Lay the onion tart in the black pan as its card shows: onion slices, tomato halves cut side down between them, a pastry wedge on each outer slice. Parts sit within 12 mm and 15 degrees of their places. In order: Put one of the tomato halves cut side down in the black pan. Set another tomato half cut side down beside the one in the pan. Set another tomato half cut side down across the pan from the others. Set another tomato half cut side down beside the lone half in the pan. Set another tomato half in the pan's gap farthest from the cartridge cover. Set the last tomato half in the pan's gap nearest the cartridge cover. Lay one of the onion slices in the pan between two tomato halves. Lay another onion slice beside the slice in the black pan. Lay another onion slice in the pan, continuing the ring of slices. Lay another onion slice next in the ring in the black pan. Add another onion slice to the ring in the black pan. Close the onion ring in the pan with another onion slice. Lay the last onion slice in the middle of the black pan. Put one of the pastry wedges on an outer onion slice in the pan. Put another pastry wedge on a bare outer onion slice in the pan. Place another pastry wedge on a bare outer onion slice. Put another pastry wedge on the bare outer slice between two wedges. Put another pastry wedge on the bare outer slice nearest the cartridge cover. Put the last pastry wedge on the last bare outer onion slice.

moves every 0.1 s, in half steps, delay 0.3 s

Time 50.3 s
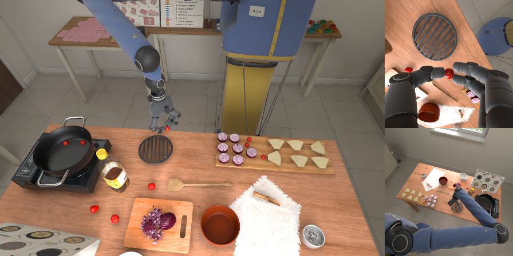C550 R457697418507599492572500570014t500481658i515517659m485519660e389575507

R398482474498504499500e494506531
R397480471497502501500e495502525
R399484467497502501500e498500508
R400486466497504501500e499500502
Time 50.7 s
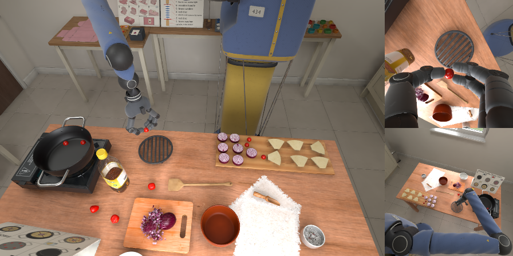C550 R434693412508599490574501568014t500481658i515517659m485519660e387576517

R400484461497504501500
R402488458497502501500
R404488454497502501500
R405490452497504501500
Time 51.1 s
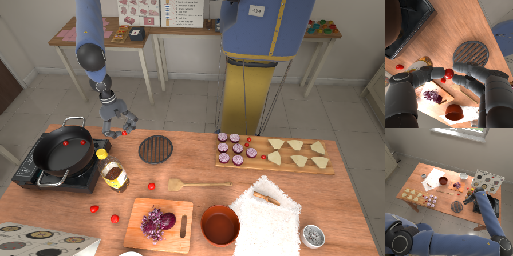C550 R411690404509599488575501566014t500481658i515517659m485519660e387576517

R408490447497504501500e511490447
R410492444497502501500e515488435
R413492438497502501500e520492422
R417496438
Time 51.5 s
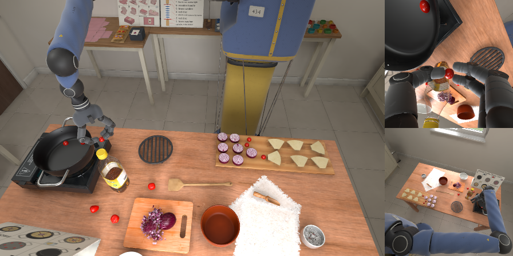C550 R390689393511599487576501565014t500481658i515517659m485519660e389574509

R428496444496502503500
R445496454496502503500
R465496469t500502500m500496498
R481496480499502502500
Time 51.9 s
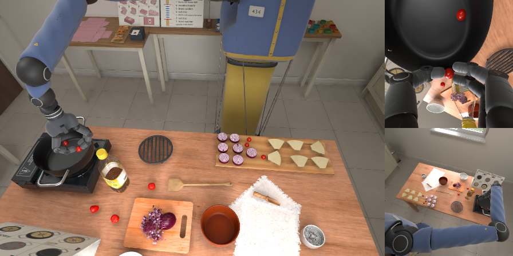C550 R370688379512598486577500564014t500481658i515517659m485519660e393573493

R492498493
hold
hold
hold
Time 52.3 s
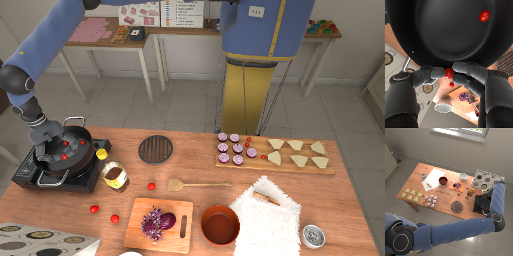C550 R363689373512598485578501563014t500481659i515517659m485518660e396574485

hold
R505520503497500501500
R503546506
R502564508497502501500
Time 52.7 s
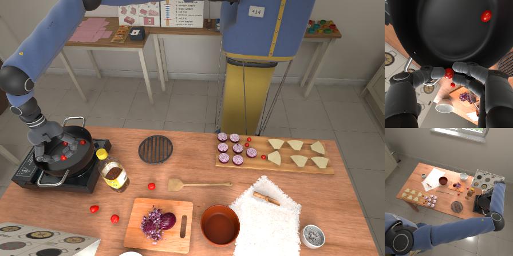C550 R362689373511598484578501563014t500481659i515517659m485518660e396574485

R502570505
R503562506e506534481
R504548505498500499500e504526480
R504532502
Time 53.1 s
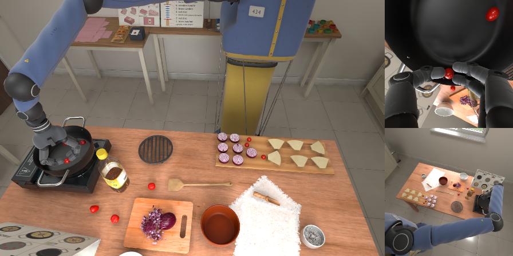C550 R363700373511598483578502563014t500481659i515517659m485518660e396580485

R503520504
R504510502
R504504502
hold
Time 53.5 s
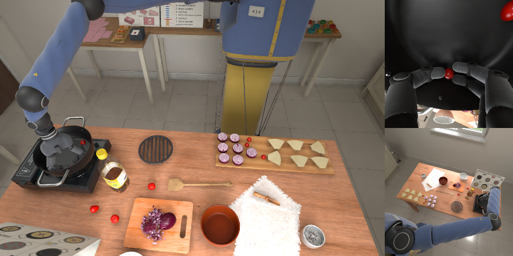C550 R363710373512598483578502563014t500481659i515517659m485518660e396583484

hold
Rt500501500m500498499
Rt500499500m500499500
Rt500498500i500502500m500502500
Rt500497500i500503500m500503500
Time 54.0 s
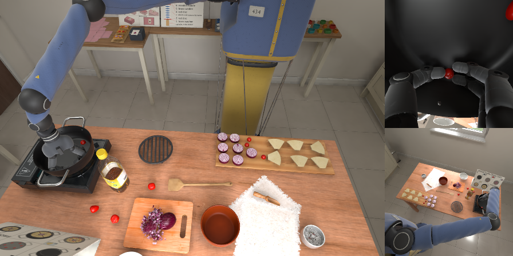C550 R363712373511598483578502563014t500481659i515516658m485518660e396584483

Rt500496500i500505500m500504500
hold
hold
Ri500503501
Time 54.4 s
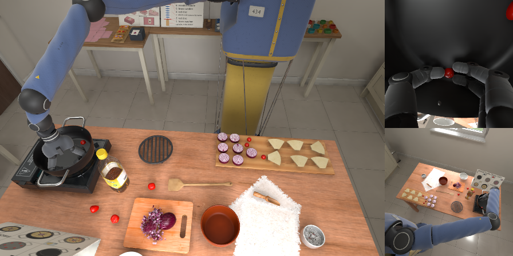C550 R363712373511598483578502563018t500479659i515518657m485520660e396584483

hold
Rt500499500
R504494502i500502502
R504486502
R504468502
R503448504i500498500
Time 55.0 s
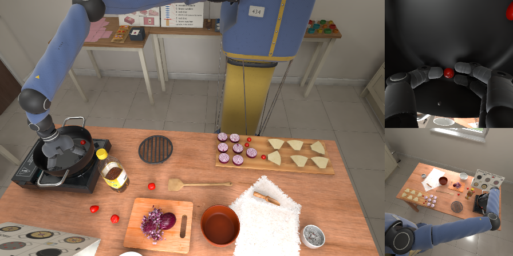C550 R363712373511598482578502563023t500476659i515522658m485522660e396584484

R504422505500502500500i500499500
R506402506501506498500
R522406519503508499500
R555436542503510499500i500501501e486476547
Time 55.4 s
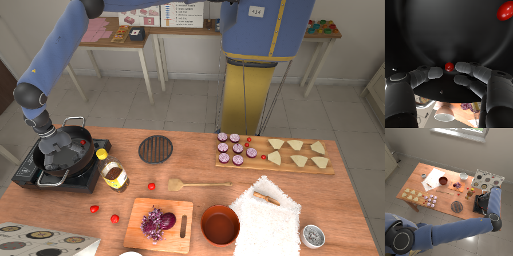C550 R363701373511598482578503562024t500476659i515521659m485522660e395579487

R580468562504510497500
R589488570504512497500
R589500570505512498500
R589508570505512498500
